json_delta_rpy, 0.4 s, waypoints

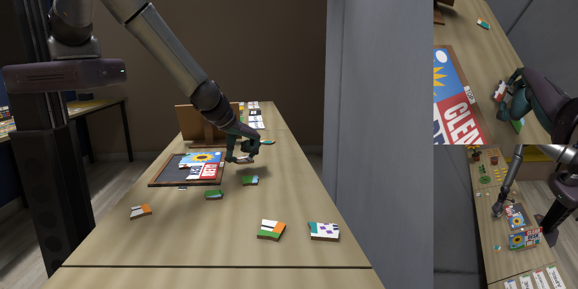R 546 -56 32, 1 1 -100, 81 59 1, 28, tips 17 17 107, 16 76 108, 6 44 64, -10 41 57, -22 41 52. Base. Camera 580 -870 319, -13 95 -27, 99 11 -7

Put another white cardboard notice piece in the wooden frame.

{"arm": {"position": {"x": -77.3, "y": -7.7, "z": -0.5}, "rotation": {"roll": 0.2, "pitch": 0.4, "yaw": -48.7}, "grip": 0.13, "thumb": {"thumb_x": -0.2, "thumb_y": 7.4, "thumb_z": -2.0}, "index": {"index_x": 1.1, "index_y": -9.2, "index_z": -2.6}, "middle": {"middle_x": 0.0, "middle_y": 1.0, "middle_z": -1.2}, "ring": {"ring_x": -0.9, "ring_y": 1.7, "ring_z": -1.6}, "little": {"little_x": 0.3, "little_y": 0.0, "little_z": -0.4}}, "base": {"forward": 0.1, "left": 0.0, "turn_left": 0.0}}
